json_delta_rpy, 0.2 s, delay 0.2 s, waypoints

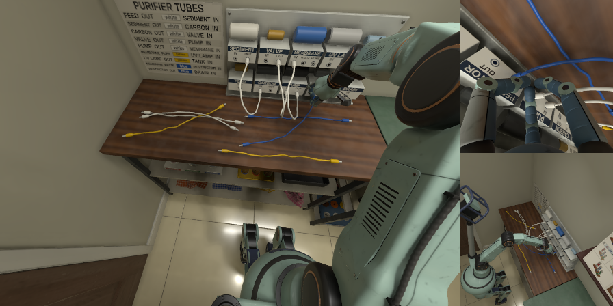R 631 -94 82, 44 4 -90, -31 94 -11, 10, tips 0 -19 139, 4 2 144, -14 -5 141. Base. Head 6 60. Camera 44 217 565, 49 5 -87, 10 -100 0

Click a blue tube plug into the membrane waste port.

{"arm": {"position": {"x": -76.1, "y": 2.5, "z": 24.6}, "rotation": {"roll": -4.7, "pitch": 0.5, "yaw": 0.3}, "grip": 0.01, "thumb": {"thumb_x": 0.0, "thumb_y": 0.3, "thumb_z": -0.3}, "index": {"index_x": -0.3, "index_y": -0.3, "index_z": -0.3}, "middle": {"middle_x": 8.1, "middle_y": 6.4, "middle_z": 2.3}}, "base": {"forward": 0.0, "left": -0.5, "turn_left": 0.0}, "head": {"pan": 0.0, "tilt": -0.1}}
